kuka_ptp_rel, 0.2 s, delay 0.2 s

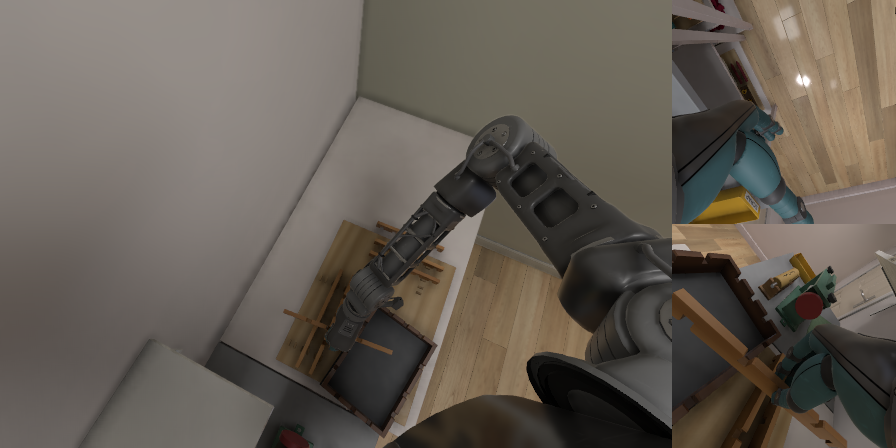R joints 62 35 -130 107 54 -13 -44, 228 -54 122, 23 14 -96, -57 82 -2, 6, tips 15 37 125, 24 58 125, 6 58 125, -10 43 57. L joints -53 16 -68 88 -33 -92 43, -337 128 158, -62 72 -32, -32 13 94, 96, tips 15 12 123, 21 -106 124, 4 -106 125, -13 -107 122. Torso joints 681. Base. Head -35 69. Camera 206 -32 969, 30 -21 -93, -57 -82 0

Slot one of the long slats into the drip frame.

R: PTP_REL {A1 4.19, A2 -5.69, A3 -6.20, A4 -0.41, A5 18.69, A6 4.79, A7 -16.11}
R: GRIP(0.0)
L: PTP_REL {A1 0.06, A2 -0.08, A3 0.01, A4 -0.14, A5 0.02, A6 0.06, A7 0.00}
